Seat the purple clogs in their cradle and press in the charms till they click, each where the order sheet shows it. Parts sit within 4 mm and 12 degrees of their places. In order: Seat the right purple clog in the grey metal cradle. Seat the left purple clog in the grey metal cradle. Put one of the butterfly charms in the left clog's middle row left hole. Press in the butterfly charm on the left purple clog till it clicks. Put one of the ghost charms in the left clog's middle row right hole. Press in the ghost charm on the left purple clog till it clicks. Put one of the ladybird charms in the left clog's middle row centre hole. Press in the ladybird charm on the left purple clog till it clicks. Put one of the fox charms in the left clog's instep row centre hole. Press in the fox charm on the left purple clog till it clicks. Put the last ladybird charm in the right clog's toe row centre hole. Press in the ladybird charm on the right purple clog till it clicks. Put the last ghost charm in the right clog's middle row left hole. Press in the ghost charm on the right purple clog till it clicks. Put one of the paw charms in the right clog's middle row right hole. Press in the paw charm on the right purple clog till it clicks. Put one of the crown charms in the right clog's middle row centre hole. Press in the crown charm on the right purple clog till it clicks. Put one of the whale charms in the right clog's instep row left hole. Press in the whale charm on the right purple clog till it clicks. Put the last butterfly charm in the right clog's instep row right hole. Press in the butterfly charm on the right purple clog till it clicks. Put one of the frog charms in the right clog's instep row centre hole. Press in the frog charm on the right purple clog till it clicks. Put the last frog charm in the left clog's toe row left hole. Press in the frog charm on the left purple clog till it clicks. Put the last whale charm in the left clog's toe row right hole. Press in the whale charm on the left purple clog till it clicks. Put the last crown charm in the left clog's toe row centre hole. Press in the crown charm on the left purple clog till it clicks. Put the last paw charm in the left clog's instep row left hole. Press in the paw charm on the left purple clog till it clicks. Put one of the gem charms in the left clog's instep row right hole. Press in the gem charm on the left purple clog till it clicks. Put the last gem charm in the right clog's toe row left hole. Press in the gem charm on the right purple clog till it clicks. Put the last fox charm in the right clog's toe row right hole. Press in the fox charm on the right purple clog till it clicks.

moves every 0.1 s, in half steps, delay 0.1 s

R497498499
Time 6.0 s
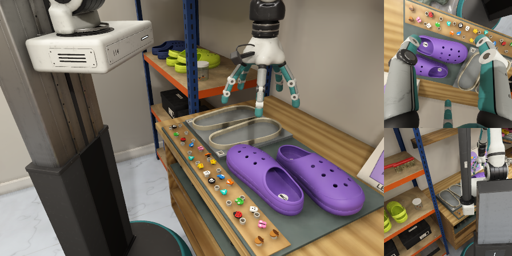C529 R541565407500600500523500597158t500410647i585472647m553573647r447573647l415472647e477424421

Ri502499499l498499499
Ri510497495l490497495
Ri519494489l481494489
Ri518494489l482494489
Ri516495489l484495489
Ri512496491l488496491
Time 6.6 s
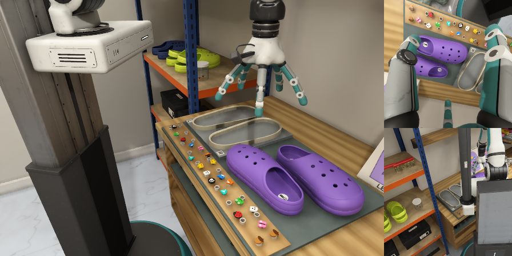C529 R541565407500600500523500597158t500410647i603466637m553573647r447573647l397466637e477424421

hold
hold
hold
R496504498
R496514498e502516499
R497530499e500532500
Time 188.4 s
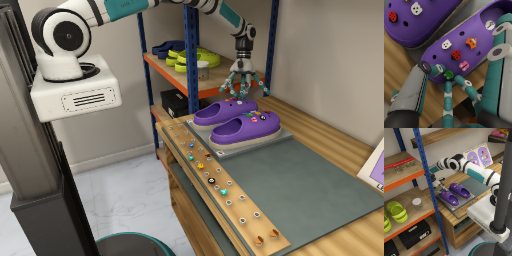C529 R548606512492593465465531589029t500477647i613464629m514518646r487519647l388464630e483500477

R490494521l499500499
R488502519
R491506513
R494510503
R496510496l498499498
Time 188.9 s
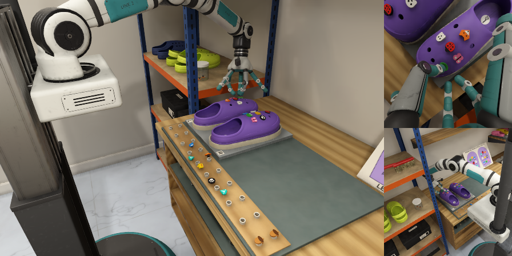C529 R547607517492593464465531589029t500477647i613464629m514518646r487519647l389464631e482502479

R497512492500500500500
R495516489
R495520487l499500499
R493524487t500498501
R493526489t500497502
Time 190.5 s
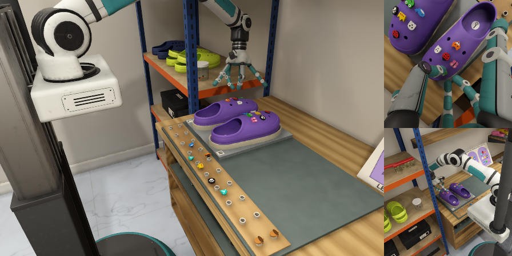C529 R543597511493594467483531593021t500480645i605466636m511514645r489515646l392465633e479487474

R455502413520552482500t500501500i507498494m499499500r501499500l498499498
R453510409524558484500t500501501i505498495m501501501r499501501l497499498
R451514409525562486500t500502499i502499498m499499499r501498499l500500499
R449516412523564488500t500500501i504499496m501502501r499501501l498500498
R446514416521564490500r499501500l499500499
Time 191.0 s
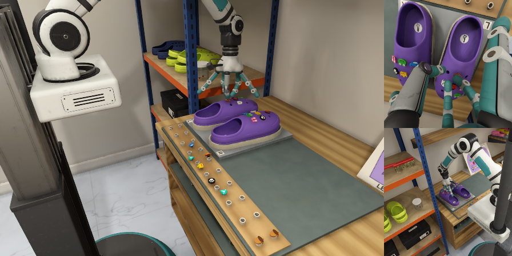C529 R531598489497599488536512593022t500480646i610464632m511515646r489515646l388463630e472463458

R442514418515564493500l498499498
R438516421506566499500
R433518425502564500500i503499497l496499496
R427518428500562500500
R423522428500560500500i504499496
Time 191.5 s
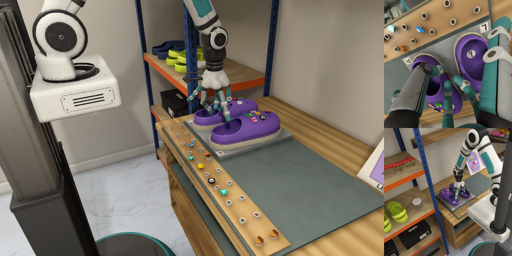C529 R515603468500600500583500555024t500480647i610464632m512516647r488516647l390464632e466453445

R423526428500558500500
R430540435500550502500
R443558448500540502500
R463564466498526500500
R483550486498512500500
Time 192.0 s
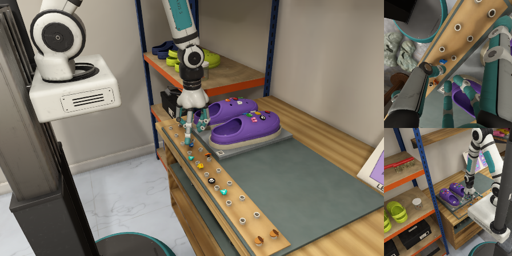C529 R496613450500600501600500509024t500480647i611464631m512516647r488516647l389464631e468453440

R496530498500502500500
R498512498
hold
R498498498
hold
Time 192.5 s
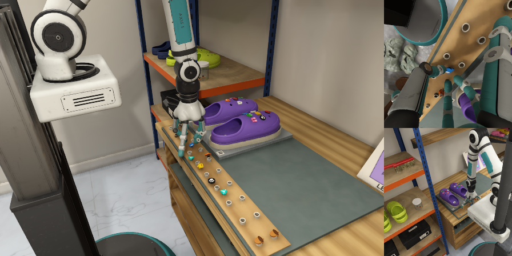C529 R494621449500600500600500504024t500480647i611464631m512516647r488516647l389464631e474458442

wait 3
R500500500
hold
hold
R498498498
R498500498
R498508502500502500500
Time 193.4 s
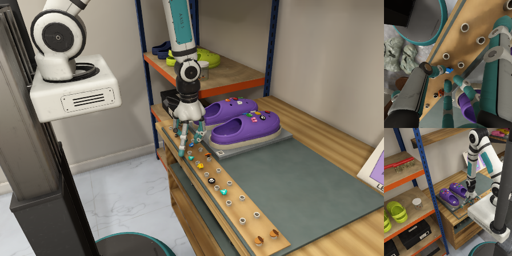C529 R495621449500600500600500504024t500480647i611464631m512516647r488516647l389464631e474459442

R500516504
R500522504500502500500
R500520502
R498512498
hold
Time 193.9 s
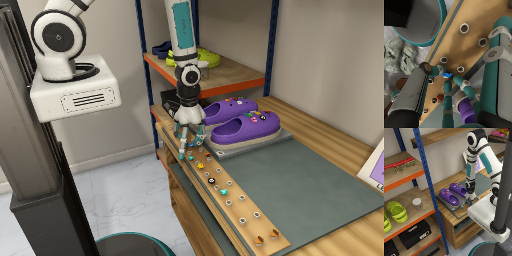C529 R495625450500600500600500502024t500480647i611464631m512516647r488516647l389464631e477462444

hold
hold
Rt500504500i502499498m498497500r502497500l498499498
Rt500506500m497495500r503496500
Rt500506500m496495500r503496500
Rt500506500m496495500r503496500
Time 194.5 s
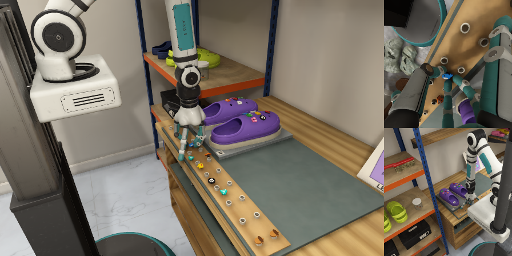C529 R495626450500600500600500502019t500483647i611464631m511514647r489514647l389464631e478463444

Rt500501500r503496500
Rt500504497i501500499m498497497r502497498l499500499
Rt500505497i498500501m498497497r502497497l502501502
Ri497501503l503501503
R498492498i497501503l504501503
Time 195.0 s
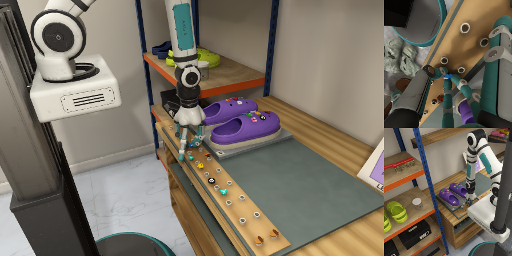C529 R495626450500600500600500502013t500486647i610464632m508511647r491512647l390464631e478463444

R498476498l503501503
R504452502500506500500
R511426507500516500500i499500501l504501503
R526414519500530500500l503501502
R545418533500542500500
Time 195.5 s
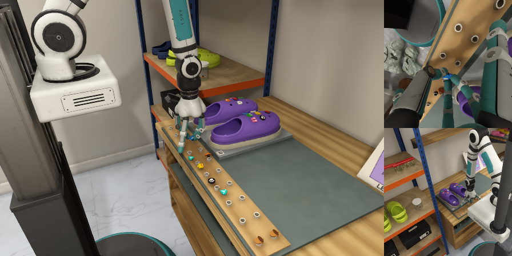C529 R496616451500600500600500497013t500486647i607465635m508511647r491513646l394466635e470455442

R564434547500552500500r501496498l502501501
R573452554500558500500l503501502
R577464554502562500500
R575468554502564500500
R573470552502566504500
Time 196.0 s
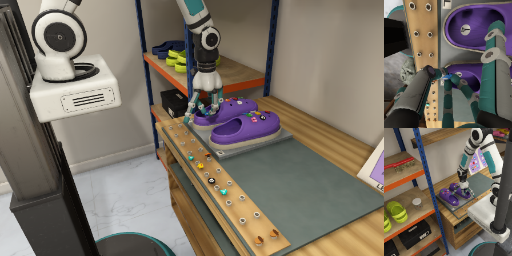C529 R513600463500600500587500450013t500486647i605466636m508511647r491513646l399467638e463450443

R573470552505566509500
R573470552509566515500
R573470550510566521500
R574470548510562525500
R573472550509560527500t500504497m498499499r501496498l501500501
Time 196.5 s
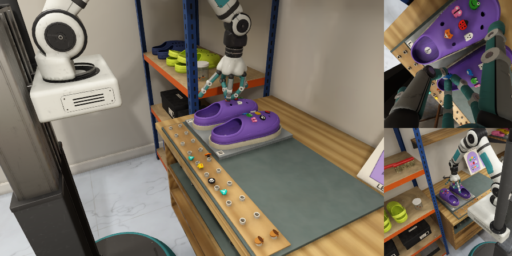C529 R533592479490599506540510409013t500486647i605466636m508511647r491513646l399467639e472458446

R575478554506558525500
R579490556502554522500
R565518551500548520500
R540556538497542514500l499500499
R516566522495528508500
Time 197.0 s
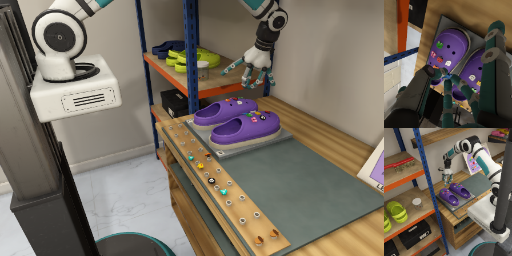C529 R552589494474595519486516402013t500486646i605466636m508511647r491513646l400467640e487477450

R501552508498512502500
R498528500l501500500
R498510498
hold
hold
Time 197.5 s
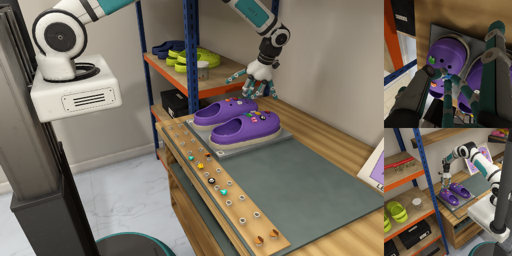C529 R554601497473594520473513405013t500486646i605466636m508511647r491513646l401468639e492486453

R498498498
hold
hold
hold
R496498498
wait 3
R500504498500506502500
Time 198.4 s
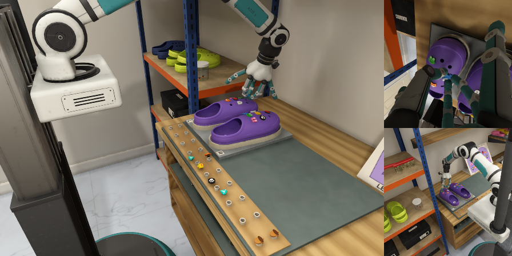C529 R554601497473594520473513404013t500486646i605466636m508511647r491513646l401468639e491486453

R502512498500510504500
R502522498499514506500
R504526500499518508500
R500522500t500503499m500499500r502495498
R498514500
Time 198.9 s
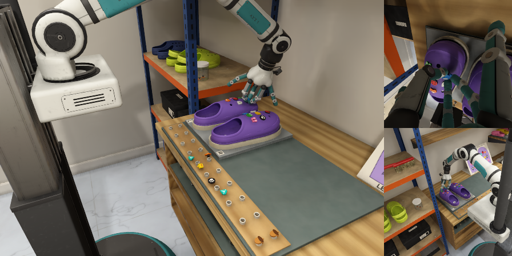C529 R555606497471593523462510408013t500486646i605466636m508511647r491513646l401468639e494490453

hold
hold
R498498498
hold
Rm499499499r501497498
Rt500501500r501499500
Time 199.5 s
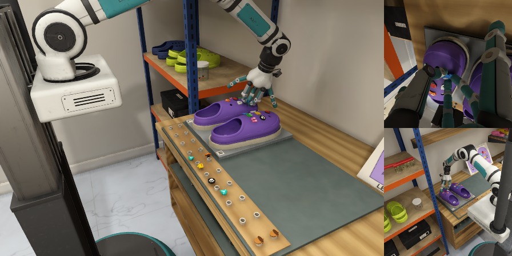C529 R555608498471593523462510408013t500486647i605466636m509511647r491512646l401468639e494492453

Rt500499500m500501500r500501500
Rm501501500
Rt500499499m501501500r499501499
Rt500499500m501501500r499501500
Rt500497500m502503500r498502500
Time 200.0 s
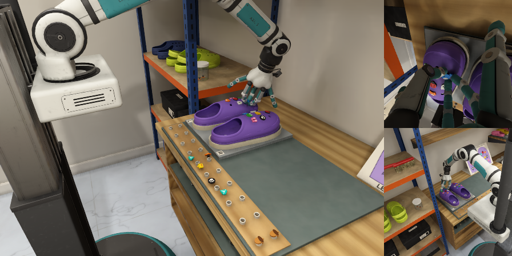C529 R555608498471593523462510408015t500484647i605466636m509512647r491513647l401468639e494492453

Rt500496500m503504500r497503500l499500499
Ri504499497r498502500l493498495
Ri505498496r499501500l490497493
Rl490497493
R498496498i504499496
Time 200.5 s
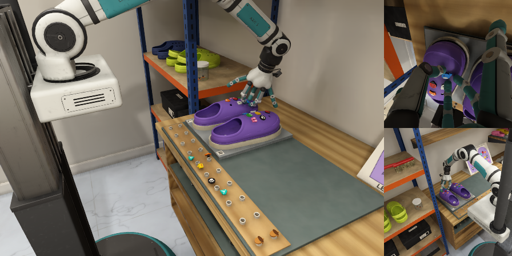C529 R555608498471593523462510408024t500480647i608465633m512516647r488516646l394465634e494492453

Ri504499496l496499496
hold
Rl498499498
hold
hold
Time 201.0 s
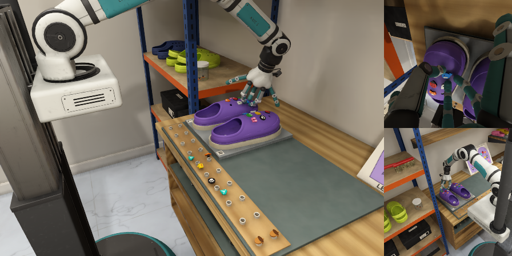C529 R554607498471593523462510408024t500480647i613463629m512516647r488516646l387463629e494491453

R502490496
R503482492502498498500
R499484486505482494500
R494492479507466489500
R492498481505468488500
R491502485503478492500
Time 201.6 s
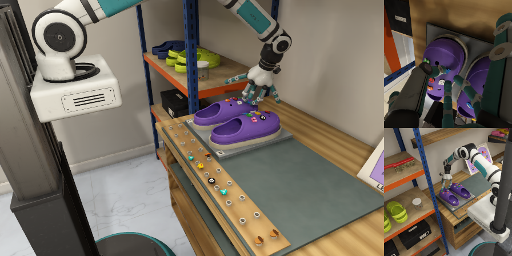C529 R555605495472594522475515404024t500480647i613463629m512516647r488516646l387463629e493489452

R493508493
R496510498
R494512499
R492516501
R490520501500500500500
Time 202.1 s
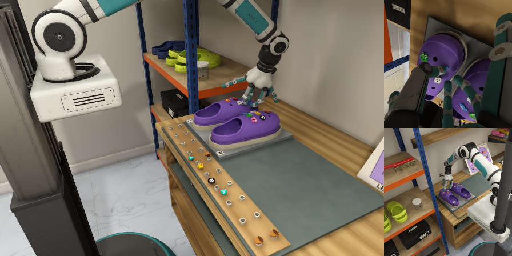C529 R554607494474594521485517403024t500481646i613463629m512516647r488516646l387463629e493488452

R488524499
R488524497t500497502
R488522497
Rt500496503
Rt500496504
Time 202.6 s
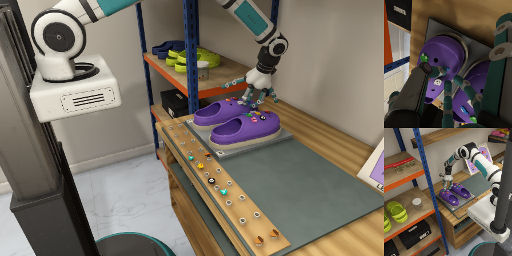C529 R554608494474594522485519403023t500482645i613463629m512516647r488516646l387463629e493488452

R488518497t500494504m500501500r499501500
R488504495t500493504
R489486493
R486452480494506501500t500493503
R480424462492516501500
R461440432486524497500t500502499
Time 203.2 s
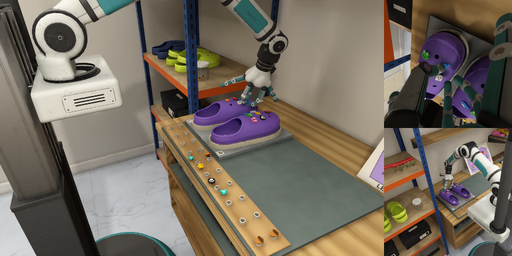C529 R552603493474594521483517403028t500476649i613463629m512517647r487517646l387463629e491484451

R441478410481530492500t500504498
R433506405477534486500
R433520407476536481500
R431524409476538481500
R431524409480538482500
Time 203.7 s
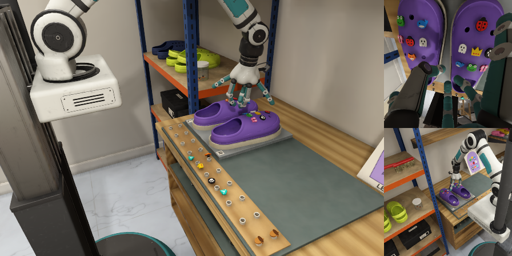C529 R538598470488599510456504410026t500479647i613463629m512517647r487517646l387463629e478463443

R431524407485540486500
R431526405491540493500
R431526403496540498500
R431526403498540500500
R432526401498536500500
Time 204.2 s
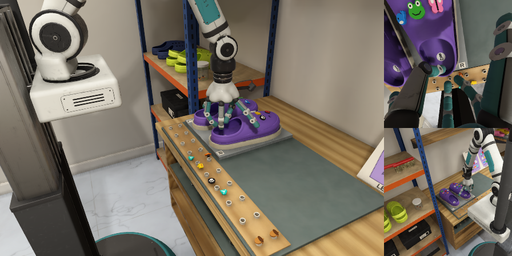C529 R520605445500600501426500432026t500479647i613463629m512517647r487517646l387463629e471454434

R429530402498532500500
R435538411500526500500
R445546424500520500500
R467546452
R486536480
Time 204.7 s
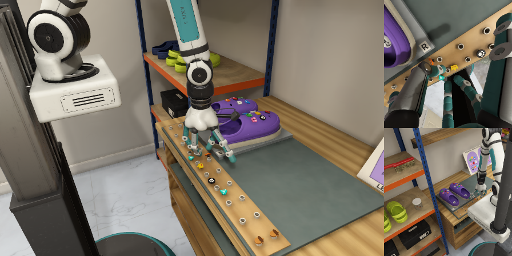C529 R503615420500600501410501455026t500479647i613463629m512517647r487517646l387463629e473455421

R496520498498500500500
R498506500
hold
hold
R500508496500502500500
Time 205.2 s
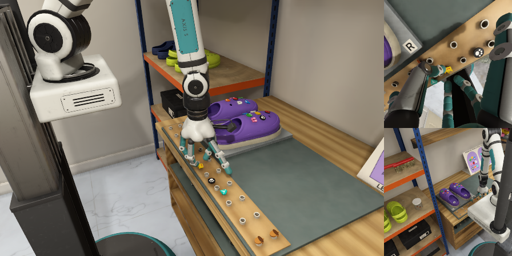C529 R501620418500600500410500457026t500479647i613463629m512517647r487517646l387463629e477459419

R503518494
R501522494500502500500
R500520496500502500500
R498512500
R498504500
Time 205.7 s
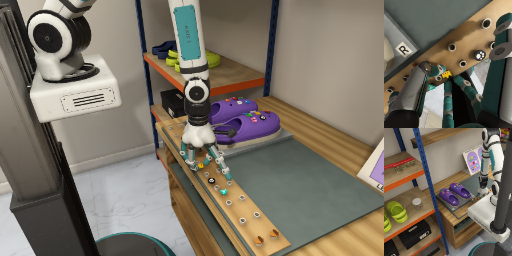C529 R502625417500600500409500458026t500479647i613463629m512517647r487517646l387463629e481463419

hold
hold
Rt500502500m499498500r501499500
Rt500506500m497495500r503497500
hold
Rt500506500m497495500r503496500
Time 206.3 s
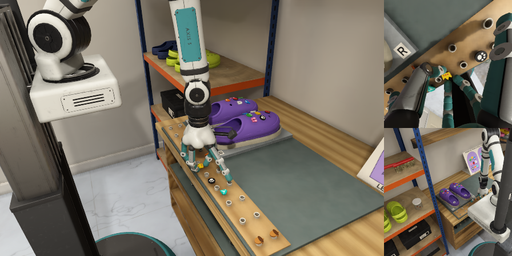C529 R502626417500600500409500458021t500482647i613463629m511515647r489516647l387463629e482463419

Rt500505499m497496499r503496500
Rt500502499m498498499r501499500
Rt500504497i497501503m497496497r502497497l503501503
Ri495502505r502497497l505502505
R498496500i494502505l506502505
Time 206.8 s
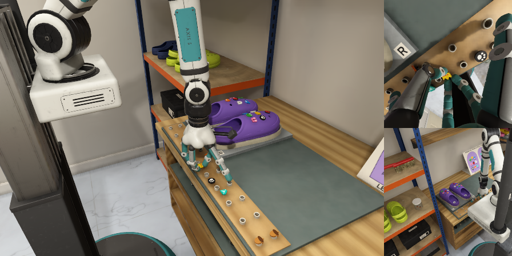C529 R502626417500600500409500458016t500485647i612464630m509512647r490514647l389464630e482463419

R500484500i494502505m498497498l506502505
R506468505500498500500i495502504
R524450521500486500500i494502504l505502504
R545440537500472500500
R561442548500454500500
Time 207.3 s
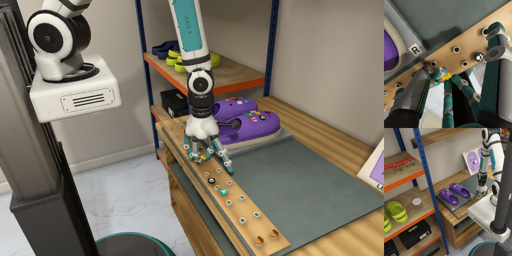C529 R507616421500600500414500449016t500485647i602467638m509512647r490514646l397467638e475457422

R567450555500442500500i498500501
R569454555502434500500
R567458555502432500500
R563460553500428500500
R559460554500426500500
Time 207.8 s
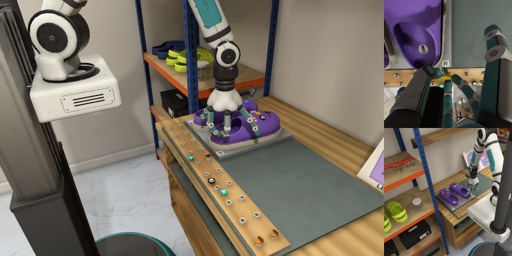C529 R524605435500600500453500412016t500485647i600467639m509512647r490514646l398467638e472454429

R555462556502424500500
R548464559502422500500
R542466563500422500500
R538468566500422500500
R533470568502420502500
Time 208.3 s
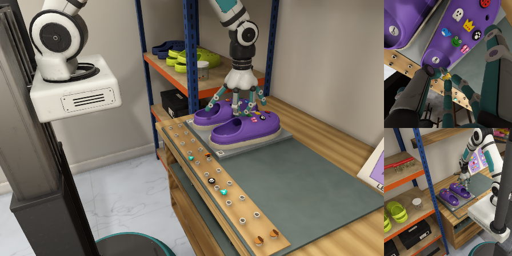C529 R538595452500600499524499403016t500485647i600467639m509512647r490514646l398467638e472456436

R531472569501420506500
R529472573499420508500
R527472573499420510500
R525472573501422512500
R525472575503424514500
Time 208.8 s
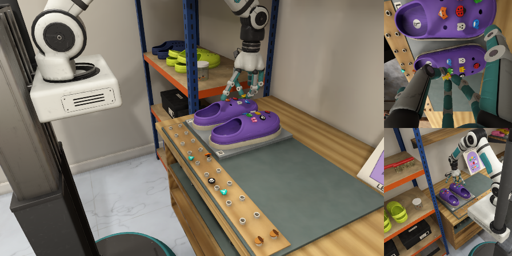C529 R546588472493600496584504446016t500485647i600467639m509512647r490514646l398467638e475460445

R526472577505424515500
R528472577507424515500
R528476579507428513500
R528484581509430513500
R524514577509432511500
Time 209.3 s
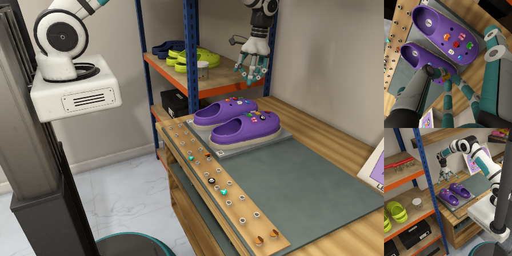C529 R553581494484598493598517513016t500485647i600467639m509512647r490514646l398467638e481472455

R520546564509436509500
R508572537509446507500
R501582512510456505500
R498566500508474503500m497498498
R496542496
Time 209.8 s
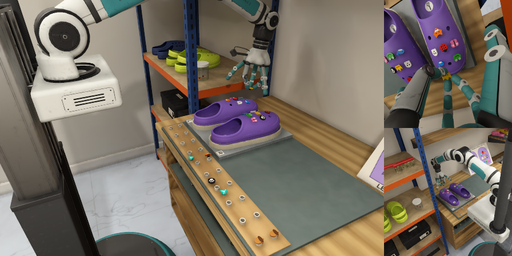C529 R556598506480598491576521561016t500485647i600467639m509512647r490514646l398467638e489493465

R496518496
hold
R500498498500500500500
hold
hold
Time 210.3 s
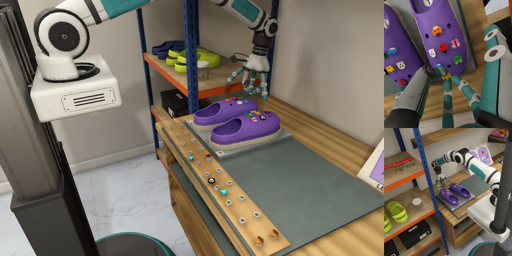C529 R556601506480598491576521562016t500485646i600467639m509513647r490514646l398467638e489494465

hold
hold
R494504499498498498500
R490510503496498498500
R485518505492498499500
R483524504492496499500
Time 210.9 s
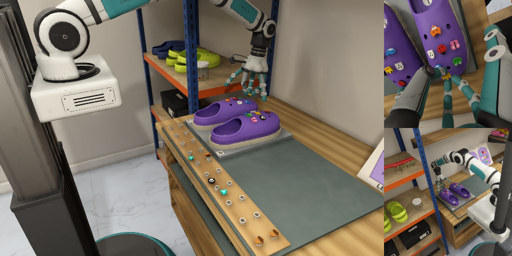C529 R555602506481598489575522562016t500485646i600467639m509513647r490514646l398467638e489494466

R488522503
R494514499498500500500
R496506496
hold
hold
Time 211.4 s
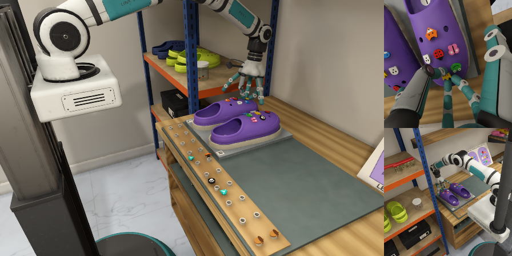C529 R553607507481597485575524562016t500485646i600467639m509513646r490514646l398467638e489497468

Rt500503499m499498499
Rt500501500m500499500r501499500
Rt500499500m500501500r500501500
Rm500501500r499501500
R498498498t500499500m500501500
Rt500499500m501501500r499501500
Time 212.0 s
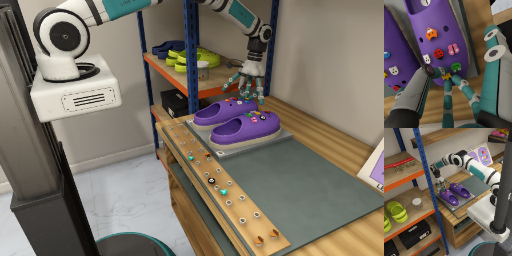C529 R553607507481597485575524562018t500484647i600467639m509514647r489515646l398467638e489497468

Rt500496500m502503500r498503500
Rr498503500
Rr499502500
R500496496i505498497m501501500r500500501l495498497
Rt500499500i508498495r501499500l493498495
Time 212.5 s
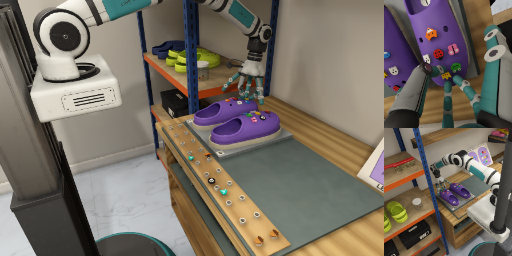C529 R553607507481597485575524562025t500480647i600467639m511516647r487518646l398467638e489497468

Ri509497493l492497493
Ri507498494l494498494
Rl495498496
Ri503499497m501500500
Ri502500498l498499498
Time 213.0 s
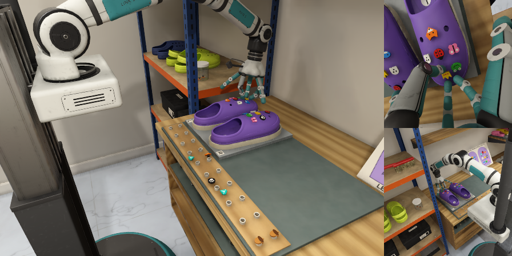C529 R553607507481597485575524562025t500479647i610464631m512517647r488517647l390464631e489497468

hold
R498496498i501500499
R504488500502500500500
R510480503504500500500l499500500
R518488504508502501500
R519502506510502501500
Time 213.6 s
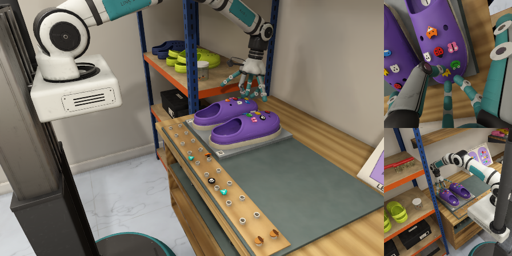C529 R554605508481597487575523562025t500479647i612464629m512517647r488517647l387463629e489497468

R512510503
R500512498
R494512495
R492516495
R492520495
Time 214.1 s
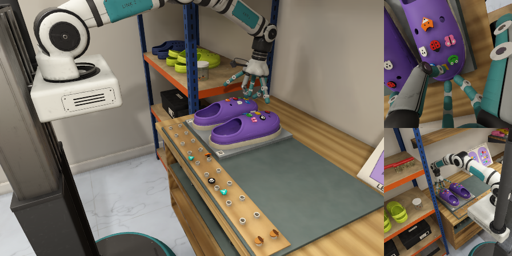C529 R557606509481598491575521563024t500481646i612464629m512517647r488517647l387463629e490500467

R492524495t500496502
Rt500495503
Rt500493504
Rt500492505
Rt500491505
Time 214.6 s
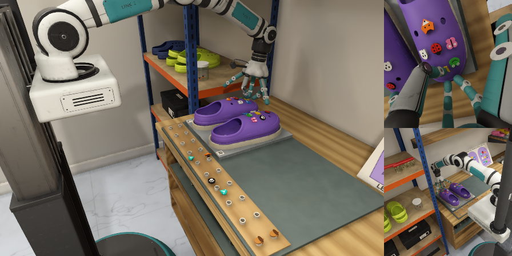C529 R557607508480598491575521563022t500484643i612464629m512517647r488517647l387463629e491502467

R492518497t500489506m501502500r499502500
R492506497t500487506
R494486497500504500500t500486506
R495454493498518498500t500487505
R495422487494534495500t500493502
